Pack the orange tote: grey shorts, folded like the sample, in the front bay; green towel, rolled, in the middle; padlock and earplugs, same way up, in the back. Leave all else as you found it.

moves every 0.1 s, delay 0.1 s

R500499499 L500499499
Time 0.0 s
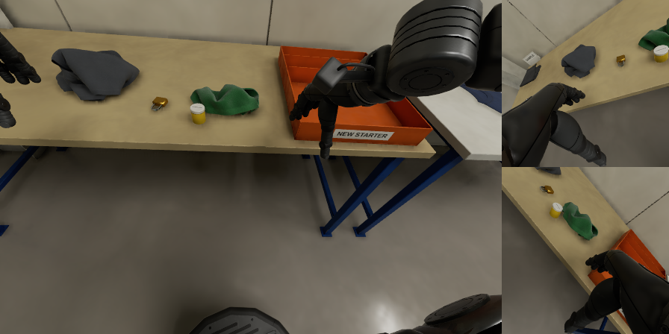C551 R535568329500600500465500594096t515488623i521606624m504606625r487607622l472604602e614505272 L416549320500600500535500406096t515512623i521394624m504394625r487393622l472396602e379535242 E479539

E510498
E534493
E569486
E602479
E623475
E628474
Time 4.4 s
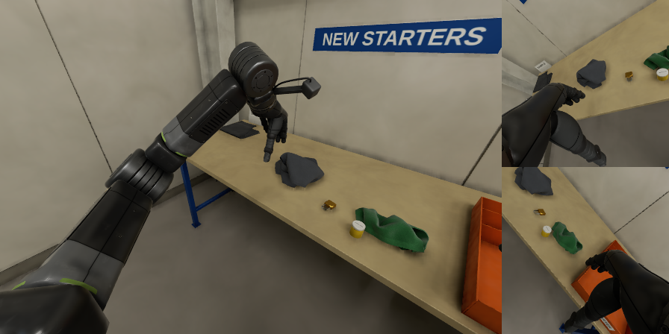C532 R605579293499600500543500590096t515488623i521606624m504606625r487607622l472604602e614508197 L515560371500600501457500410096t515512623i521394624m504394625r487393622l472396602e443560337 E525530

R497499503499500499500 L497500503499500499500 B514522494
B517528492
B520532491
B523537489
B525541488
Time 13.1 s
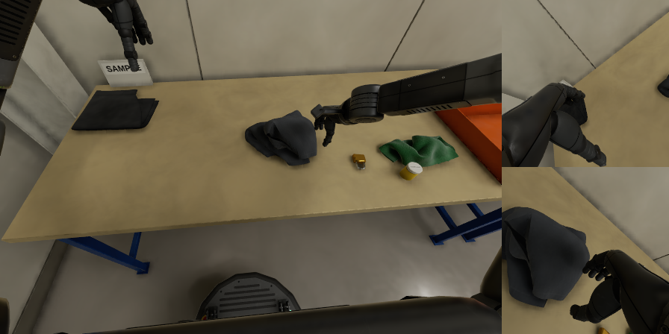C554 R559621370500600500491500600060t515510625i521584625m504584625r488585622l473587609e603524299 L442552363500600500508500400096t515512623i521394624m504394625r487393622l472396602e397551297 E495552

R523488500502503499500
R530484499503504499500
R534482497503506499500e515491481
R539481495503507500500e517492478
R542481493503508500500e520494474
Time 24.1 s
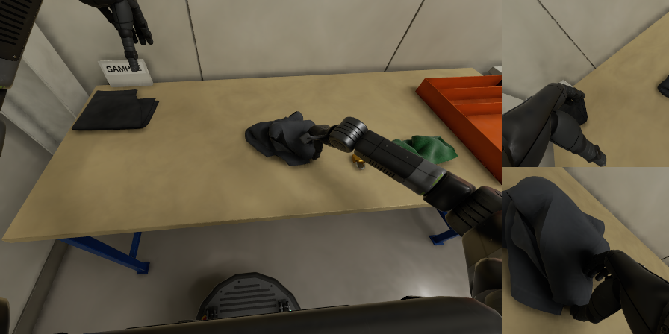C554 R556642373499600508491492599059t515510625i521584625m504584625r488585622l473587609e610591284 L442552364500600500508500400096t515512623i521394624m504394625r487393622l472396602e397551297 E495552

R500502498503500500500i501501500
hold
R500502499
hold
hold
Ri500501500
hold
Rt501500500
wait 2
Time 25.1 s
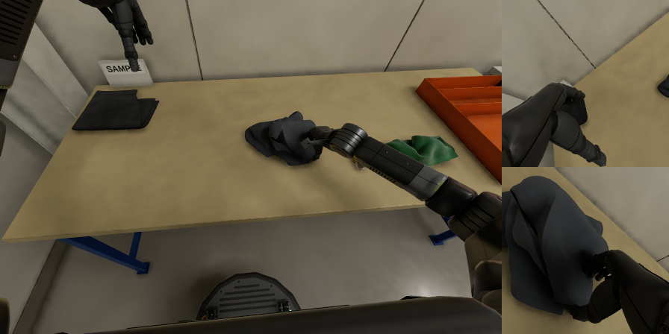C554 R556642373499599513491487599060t515510625i521585625m504584625r488585622l473587609e611591283 L442552364500600500508500400096t515512623i521394624m504394625r487393622l472396602e397551297 E495552

R500502499
Rt500504500i500495500m500495500r500495500l500496500
hold
Ri500495500m500495500r500495500l500496500
Rt500504500i500495500m500495500r500495500l500496500
R500503498t500504500m500495500r500495500l500496500
Rt500504500i500495500m500495500r500495500l500496500
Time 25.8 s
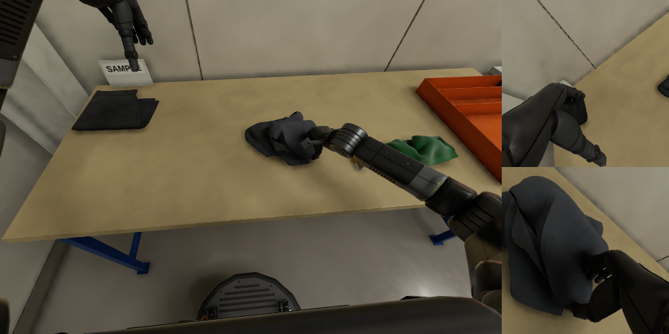C554 R556642373499599513491487599051t515514625i521581625m504578625r488578622l473581609e611591282 L442552364500600500508500400096t515512623i521394624m504394625r487393622l472396602e397551297 E495552

Rt500504500i500495500m500495500r500495500l500496500
Rt500504500m500495500r500495500l500496500
Rt500505500i500495500m500495500r500495500l500496500
Rt500505500m500495500r500495500l500496500
Rt500505500m500495500r500495500l500496500
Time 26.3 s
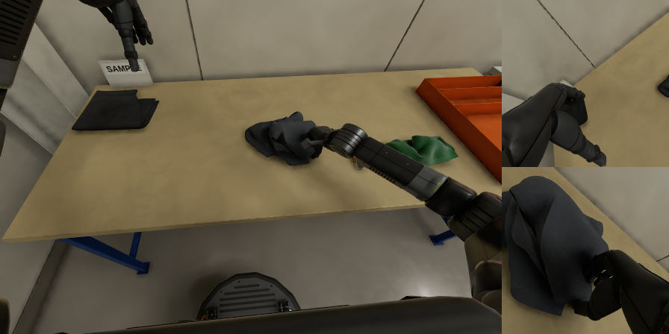C554 R556642373499599513492486599041t515519625i520579625m504571626r488570622l473575609e611592282 L442552364500600500508500400096t515512623i521394624m504394625r487393622l472396602e397551297 E495552

Rt500505500i501495501m500494500r500495500l500496500
Rt500505500m500494500r500495500l500496500
Rt500505500i501495500m500494500r500495500l500495500
Rt500506499i500494499m500494499r500495500l500495500
Rt500506499i500493499m500494499r500495500l500495500
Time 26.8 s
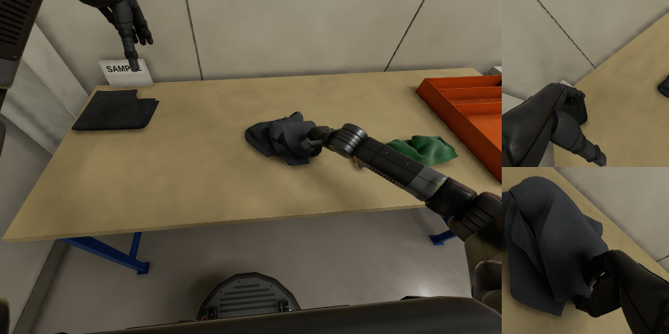C554 R556642373499599514492486599029t515526625i521577626m504563626r488563622l472568609e611592282 L442552364500600500508500400096t515512623i521394624m504394625r487393622l472396602e397551297 E495552

Rt500505500m500494500r500495500l500494500
R500503498t500504500i501500500m500495500r500495500l500494500
Rt500504500i500501500m500495500r500494500l500494500
Rt500505500m500493499r500494500l500494500
Rt500506500r500494500l500494500
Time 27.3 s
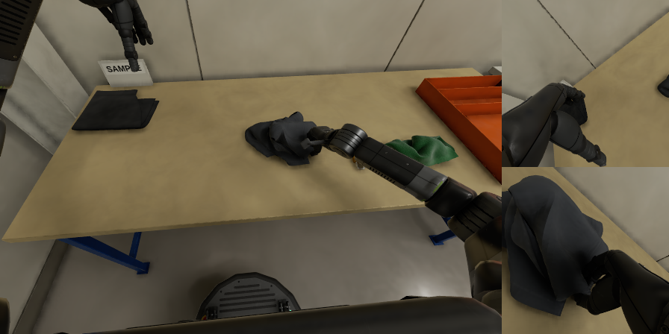C554 R556642373499599514492486599021t515531625i521576625m504557626r488555622l472559610e611592282 L442552364500600500508500400096t515512623i521394624m504394625r487393622l472396602e397551297 E495552

Rt500506500m500493499r500494500l500494500
Rt499507499m500498498r500495500l500494500
Rt499508499m500498498l500494500
Rt499509499
hold
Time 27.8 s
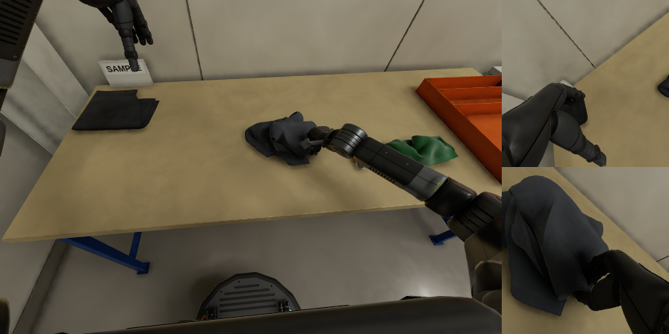C554 R556642373499599514491486599016t515535625i520576625m504556626r487548622l472550610e611592283 L442552364500600500508500400096t515512623i521394624m504394625r487393622l472396602e397551297 E495552

Rt500509497i500497500m501496498r500512499l500507500
Rt502522492i500489499m501492497r500511499l501511500
Rt504533484i500482497m501488495
Rt504534482i500481496m501487494
Rt503530483i500485496m501485493r500500501
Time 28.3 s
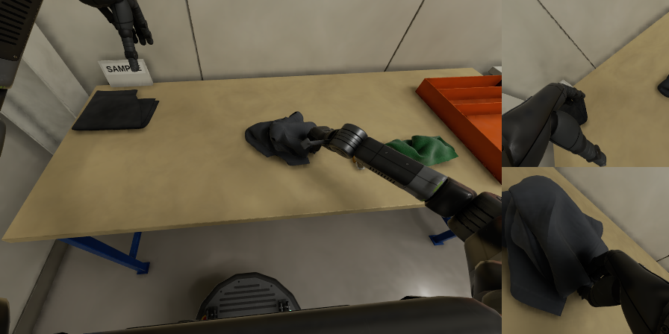C554 R557643373499599514491486599001t518547623i520569625m504557627r487558621l473559610e611592282 L442552364500600500508500400096t515512623i521394624m504394625r487393622l472396602e397551297 E495552

Ri500487496r500499500
Rl500499500
hold
hold
hold
hold
hold
hold
hold
hold
R499503498
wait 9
R500497499
R500490499
R500480499t500524486
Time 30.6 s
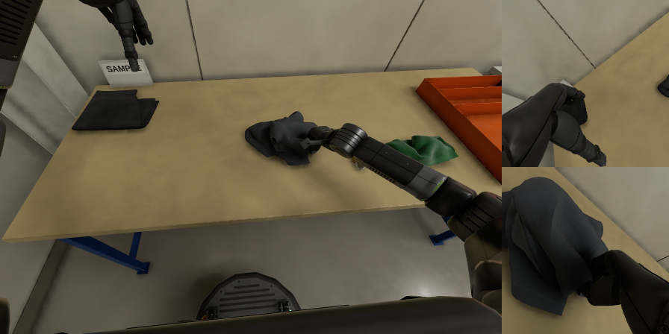C554 R556642373499599513491487599000t520550621i520568624m503556627r487557621l473559610e611592283 L442552364500600500508500400096t515512623i521394624m504394625r487393622l472396602e397551297 E495552

R499472500
R498466500
R497464501
R497464501
R496463501
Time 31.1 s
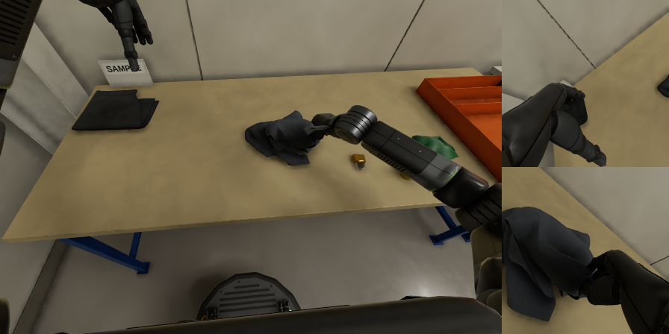C554 R556628373499599513491487599000t521552621i520569624m503554626r487557621l473559610e612587284 L442552363500600500508500400096t515512623i521394624m504394625r487393622l472396602e397551297 E495552

R496463501
R494464502
R493465502e496487512
R492465503e495486513
R491465503
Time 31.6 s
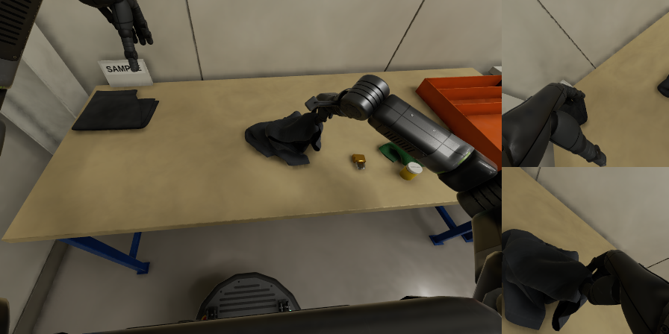C554 R553610374499599513491487599000t521552621i520569624m503554626r487557621l473559610e612582289 L442552364500600500508500400096t515512623i521394624m504394625r487393622l472396602e397552297 E495552

R489465503
R488466503
R487466504
R487467504
R486466504
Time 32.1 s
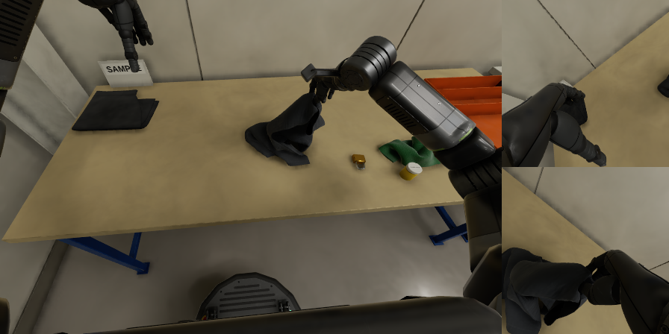C554 R548593377499599512491487599000t521552621i520569624m503554626r487557621l473559610e607576296 L442552364500600500508500400096t515512623i521394624m504394625r487393622l472396602e397552297 E495552

R485467504
R484468504
R484470504
R486473504501500500500
R488479503
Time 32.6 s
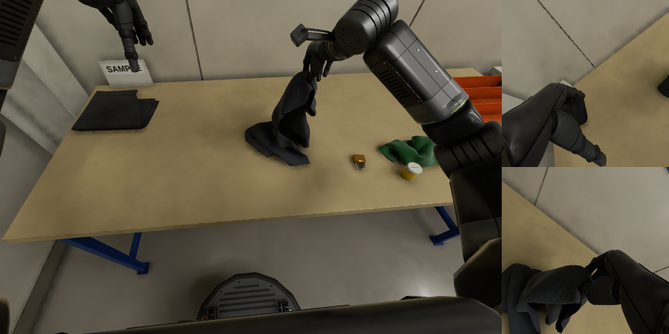C554 R540578379499599512491487599000t521552620i520569624m503554626r487557621l473559610e599569305 L442552363500600500508500400096t515512623i521394624m504394625r487393622l472396602e397552297 E495552

R492484502
R495490500
hold
hold
hold
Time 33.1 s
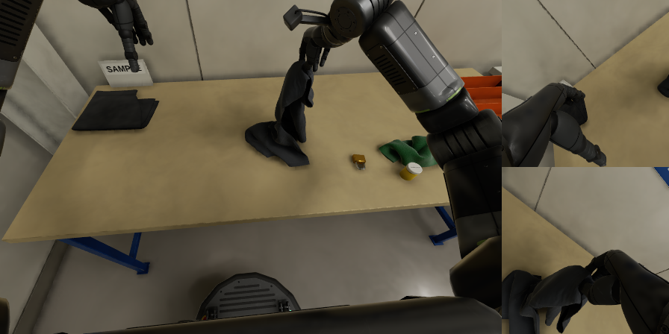C554 R537573380499599513491487599000t521552620i520569624m503554626r487557621l473559610e595566308 L442552363500600500508500400096t515512623i521394624m504394625r487393622l472396602e397552297 E495552

hold
hold
hold
hold
hold
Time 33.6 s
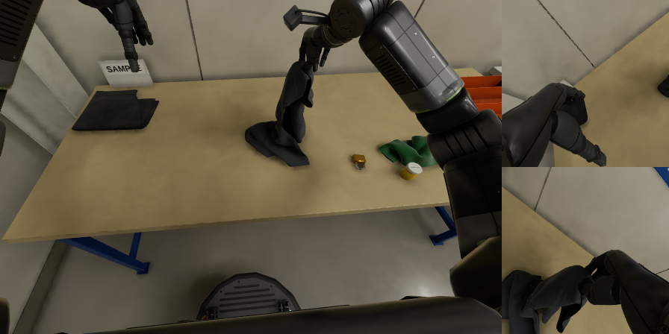C554 R537573380499599513491487599000t521552620i520569624m503554626r487557621l473559610e595566308 L442552363500600500508500400096t515512623i521394624m504394625r487393622l472396602e397552297 E495552

hold
hold
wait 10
L505504498t500499500i500501500m500501500r500501500l500501500
L511511498500499500500t500494501i500506501m500507500r500507500l500505503
L518519498501499500500t500489501i500511501m500512500r500512500l500508504
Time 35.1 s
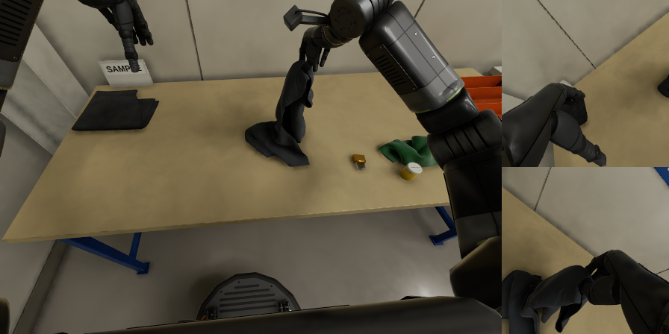C554 R537573380499599513491487599000t521552620i520569624m503554626r487557621l473559610e595566308 L443553363500600500508500400096t515512623i521395624m504394625r487393622l472396602e397552297 E495552

L523523499501498500500t500485501i500514501m500512500r500512500
L527528499501498500500t500487500i500512500m500512500r500512500l501507503
L530531499501498500500t500488500i500511500m500512500r500512500l501506503
L531532499501498500500t500496500i500501500m500502500r500507500l500508503
L531531499501497500500t500484499i500508500m500505500r500506500l500509502
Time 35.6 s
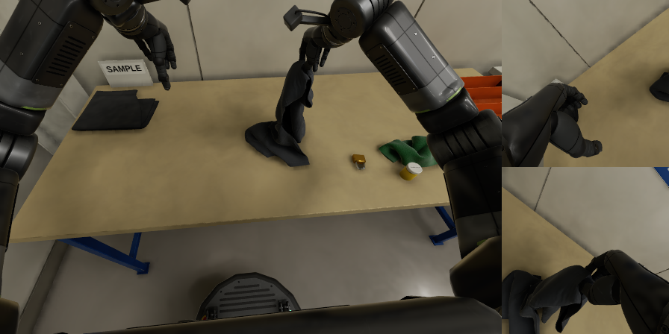C554 R537573380499599513491487599000t521552620i520569624m503554626r487557621l473559610e595566308 L454566363500600501511501401067t515494624i521413625m504411625r488411622l472406607e402559299 E495552

L530531499501497500500t500497500i500504500m500504500l500505501
L530532499501497500500t500491500i500505500m500504500l500501499
L531532500501497500500t500504500i500500499m500503500l499499499
L531532501501497500500i500499500m500501500l499498498
L530532501501497500500i500499500l499497498e521513506
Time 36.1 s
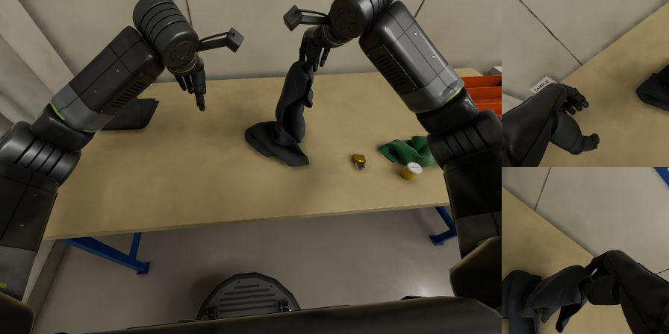C554 R537573380499599513491487599000t521552620i520569624m503554626r487557621l473559610e595566308 L470583364500600503516503401052t515484624i521418625m504417625r488417622l474418611e411568303 E495552

Re500497501 L530531501502497501500
L530531501502497501500t500501500
L530531501501497500500
L530532501501496500500
L530531502501496500500
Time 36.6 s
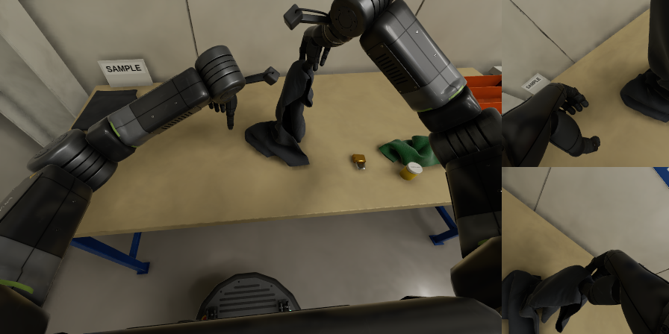C554 R537572380499599513491487599000t521552620i520569624m503554626r487557621l473559610e595565308 L486599365499600505522505402056t515488624i521417625m504417625r488417622l472415609e423575305 E495552

L530531502501496500500
L530531503502496500500
L530531503502496500500
L530531504502496500500e532507499
L527529504501496500500e530499501
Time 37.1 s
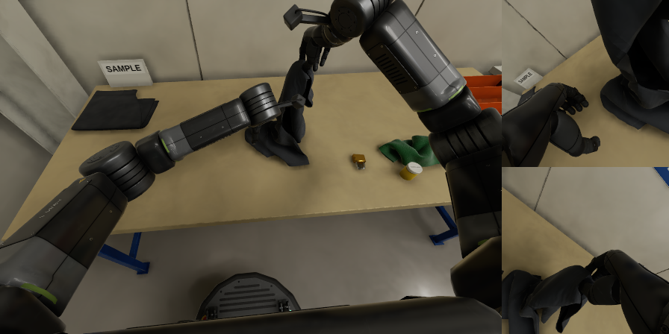C554 R537572380499599513491487599000t521552620i520569624m503554626r487557621l473559610e595565308 L502616367498600506529507404056t515488624i521417625m504417625r488417622l472415609e439582305 E495552

L525526504501497500500e528492503
R499498499 L520520503501497500500e523489503
L514513502e517490502
L507506500501499500500e510494501
hold
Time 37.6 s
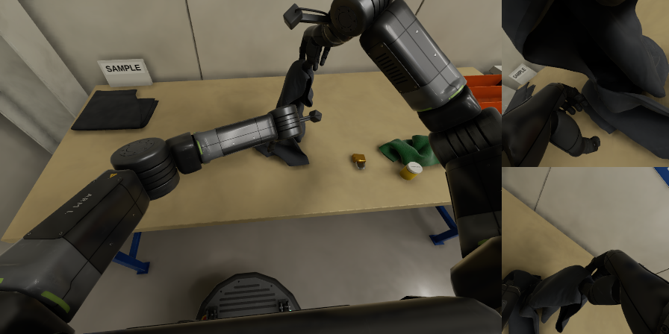C554 R537572380499599513491487599000t521552620i520569624m503554626r487557621l473559610e595565308 L513628369497600508534508406056t515488624i521417625m504417625r488417622l472415609e452579306 E495552

L499499499
hold
hold
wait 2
L499498498
L498497498
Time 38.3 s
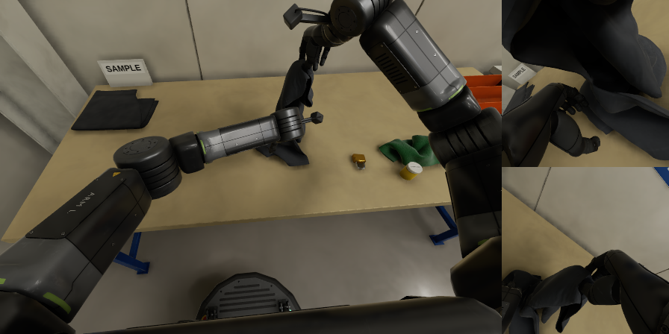C554 R537572380499599513491487599000t521552620i520569624m503554626r487557621l473559610e595565308 L514629369497600508534509406056t515488624i521417625m504417625r488417622l472415609e452579306 E495552

L498498498
hold
hold
L500503499
L500507499
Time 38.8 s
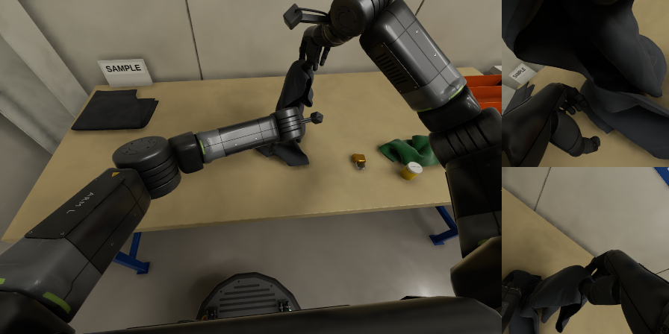C554 R537572380499599513491487599000t521552620i520569624m503554626r487557621l473559610e595565308 L514629369497600508534509406056t515488624i521417625m504417625r488417622l472415609e452579306 E495552

L500513499501500500500
L500517500
L501520500
L500518500501500500500
L500515499
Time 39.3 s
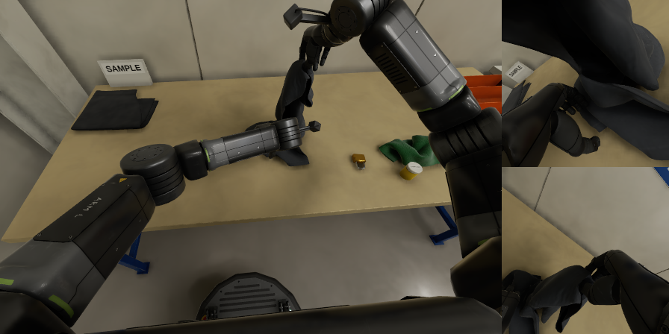C554 R537572380499599513491487599000t521552620i520569624m503554626r487557621l473559610e595565308 L515637369497600509534509406056t515488624i521417625m504417625r488417622l472415609e454582305 E495552

L500511499
L500505499
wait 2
Li500501500
hold
L499499499
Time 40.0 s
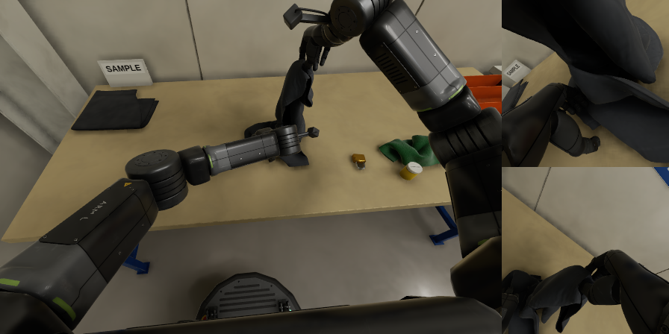C554 R537572380499599513491487599000t521552620i520569624m503554626r487557621l473559610e595565308 L515641369497599509534510407056t515488624i521418625m504417625r488417622l472415609e455585303 E495552

L499501499
L499502499
L499502499
L499502499
hold
L499501499
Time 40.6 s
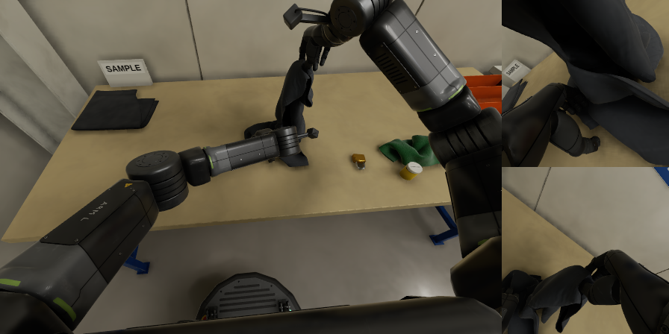C554 R537572380499599513491487599000t521552620i520569624m503554626r487557621l473559610e595565308 L515642369497599510534510407056t515488624i521418625m504417625r488417622l472415609e455585303 E495552

hold
L499501499
L499502499
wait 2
Lt500495500i500505500m500505500r500505500l500505500
hold
Lm500505500r500505500l500505500
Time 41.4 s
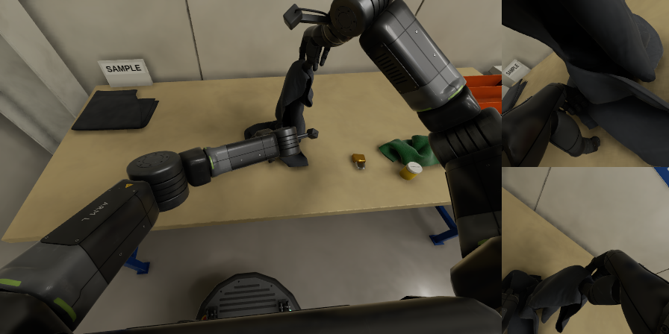C554 R537572380499599513491487599000t521552620i520569624m503554626r487557621l473559610e595565308 L515642370497599510534510407054t515488624i521419625m504420625r488419622l473418609e455585303 E495552

Lt500495500i500505500m500505500r500505500l500505500
Lm500505500r500505500l500505500
Lt500496500i500505500m500505500r500505500l500505500
Lt500496500i500505500m500505500r500505500l500505500
Lt500496500m500505500r500505500l500505500
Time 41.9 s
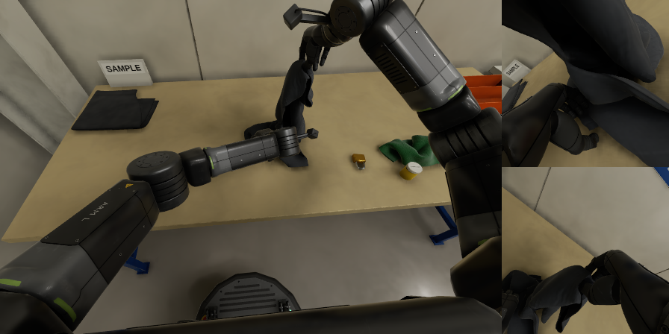C554 R537572380499599513491487599000t521552620i520569624m503554626r487557621l473559610e595565308 L515642370497599510534511407044t515482624i521420625m504427625r488427622l472425609e455585303 E495552

Lt500496500i500505500m500505500r500505500l500505500
Lt500496500m500505500r500505500l500505500
Lt500496500i500505500m500505500r500505500l500505500
Lt500496500m500505500r500505500l500505500
Lt500496500i500501500m500506500r500505500l500505500
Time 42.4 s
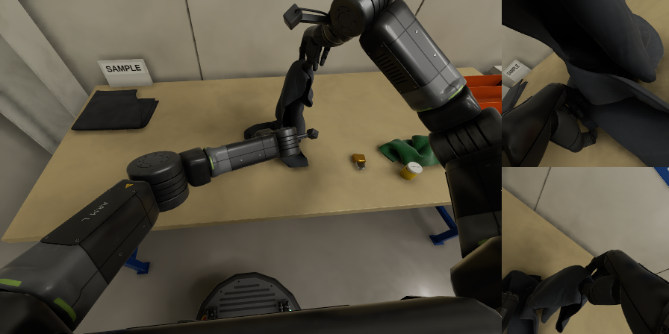C554 R537572380499599513491487599000t521552620i520569624m503554626r487557621l473559610e595565308 L515642370496599510534511407034t515477624i521421626m504434626r488435622l472433609e455585303 E495552

Lt500496500m500506500r500505500l500505500
Lt500496500m500506499r500505500l500505500
L499502499t500496500m500507499r500505500l500505500
Lt500496500i500501500m500506500r500505500l500505500
Lt500496500m500505500r500505500l500505500
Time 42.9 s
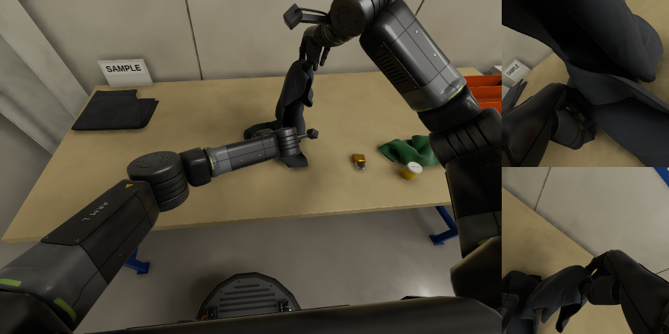C554 R537572380499599513491487599000t521552620i520569624m503554626r487557621l473559610e595565308 L515643370496599510534511407025t515471624i521421626m504442625r488442622l472441609e456585303 E495552

Lt499496500m500506500r500505500l501505500
L499503498t499495500m500507499r500505500l501505500
Lt499495500m500507499r500506500l500505500
L499502498t500495500m500507499r500506500l500505500
Lt500494500m500503499
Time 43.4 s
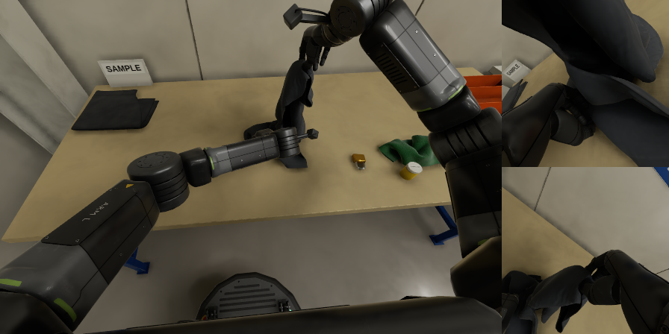C554 R537572380499599513491487599000t521552620i520569624m503554626r487557621l473559610e595565308 L515643370496599510534511407017t515466625i520421625m504448627r488450622l472449609e456585303 E495552

Lt500494499
Lt500493499
Lt500493499
hold
Lt500493499
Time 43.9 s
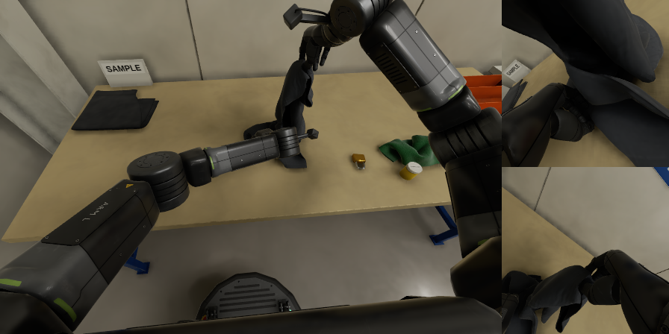C554 R537572380499599513491487599000t521552620i520569624m503554626r487557621l473559610e595565308 L515642370496599510534511407012t515461625i520421625m504448627r488453622l472451609e456585303 E495552

Lt500493499
Lt500495499m500504498r500495500l500498500
Lt501485494i500508499m501508496r500488500l500489500
Lt503473487i500515498m501512494r500489500
Lt505465480i500520496m501514492
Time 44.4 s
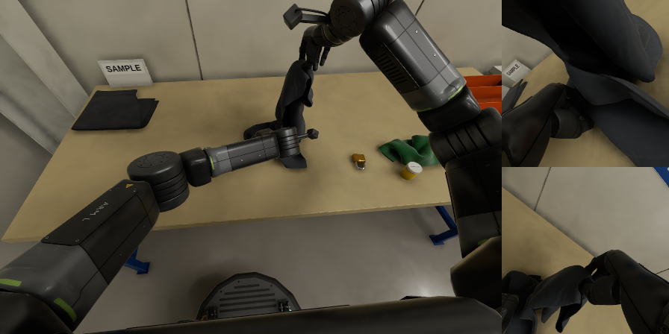C554 R537572380499599513491487599000t521552620i520569624m503554626r487557621l473559610e595565308 L515642370496599510534511407007t516457624i520422625m504447627r488446622l472446609e456585303 E495552

Lt504469482r500498500
Lt502477486i500512497m503513493r500501500l500501500
Lt502482489m502506498l500501500
hold
Lm500501500
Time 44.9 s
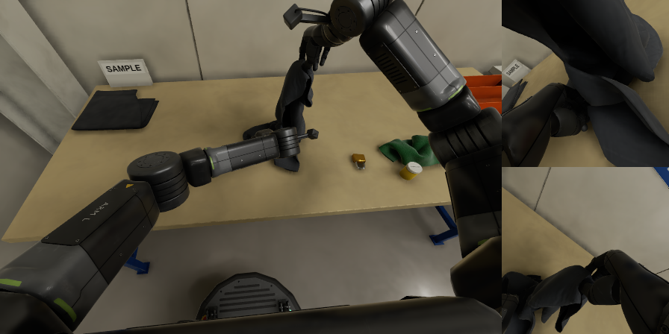C554 R537572380499599513491487599000t521552620i520569624m503554626r487557621l473559610e595565309 L515643370496599510534511407000t516440617i521427625m505460621r488443622l472441609e456585303 E495552

hold
Lt502485491
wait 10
R499497499 L497494499500500500500
R500494499501500500500 L496486499
R501491500 L494475500500501500500
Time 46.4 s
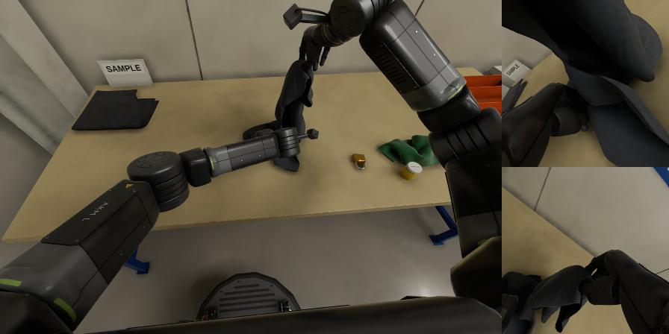C554 R537572380499599513491487599000t521552620i520569624m503554626r487557621l473559610e595565309 L515642369496599510534511407000t516439617i521426625m505461621r488443622l472441609e455585303 E495552

R501489499502500500500 L493467499501502500500i500516496
R501488498502500500500 L490460498502503500500
R500487498503500500500 L488457498502503501500e480476510
R500486499503500500500 L485457499502503501500t502486491e479473510
R499486500503500501500 L483459500502504501500e478476507
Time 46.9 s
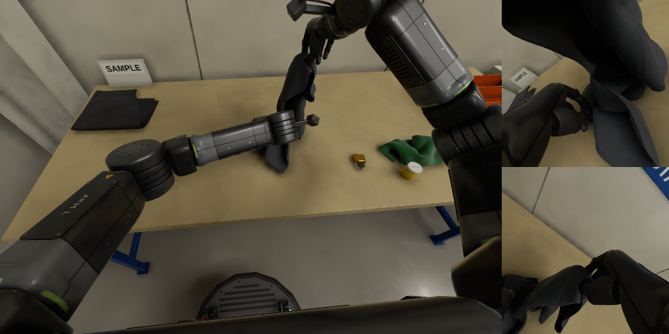C554 R538568380499599516491484598000t521552620i520569624m503554626r487557621l473559610e595563308 L511626369496599513531513406000t517438617i522426625m505461621r488443622l472441609e447579306 E495552

R499487500503500501500 L480460499503504501500e475482504
R499488499504500500500 L478461499503505501500e473483503
R499489499504500500500 L476463499503505501500e473484502
R499488499504500500500 L474463500503505501500e471484500
R499488499504500500500 L472465499504505501500e469484498
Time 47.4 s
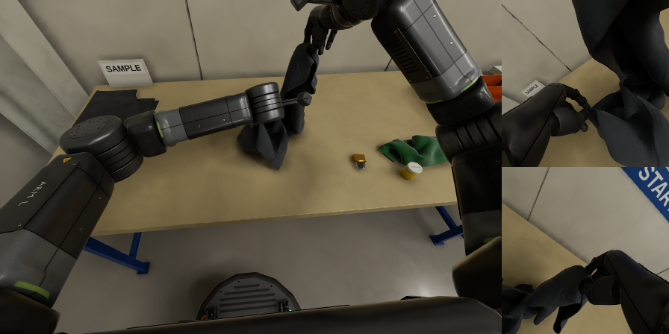C554 R538562381498598522491478597000t521552620i520569625m503554626r487557621l473559610e596562308 L501606370496598518523518404000t517438617i522426625m505461621r488443622l472441609e434568309 E495552

R499489499504500500500 L470466499504505500500e468485496
R499489500503500501500 L470467499504504500500e469486494
R499489500503500501500 L469467500505504501500e470486493
R499488500504500500500 L469467500505504501500e470486491
R499489500505500500500 L469468500505504501500e471487490
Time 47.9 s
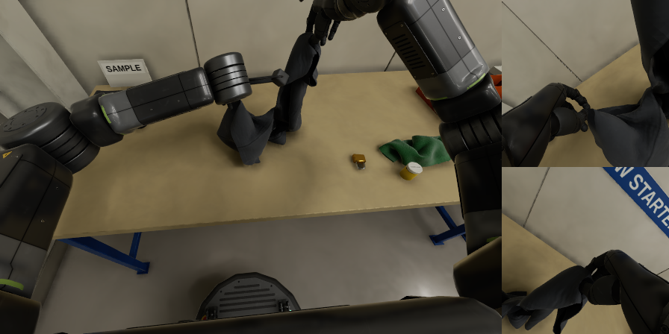C554 R538557382497596527491472596000t521552620i520569625m503554626r487557621l473559610e596560308 L487589370496597526515526405000t517438617i522426625m505461621r488443622l472441609e418561307 E495552

R499487500505500501500 L470467500505503500500e472487489
R499488499504500501500 L470468500505503501500e475487489
R499486499504500500500 L471465500505502501500e475487488
R499486500505500500500 L472465500505501500500e478487488
R499485500505500500500 L473465501505501500500
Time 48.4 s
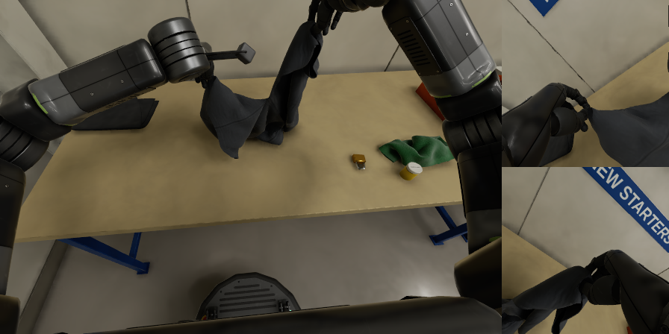C554 R538551383497594534492465593000t521552620i520569625m503554626r487557621l473559610e597559308 L472573371497594534509534406000t517438617i522426625m505461621r488443622l472441609e404554301 E495552

R499483500505500501500 L474464502505500501500
R498483500505500501500 L475464501506500501500
R498482500506500501500 L475464502506500500500
R499481500507500501500 L475463502506500500500
R499480499507500501500 L475464503506500501500e487486489
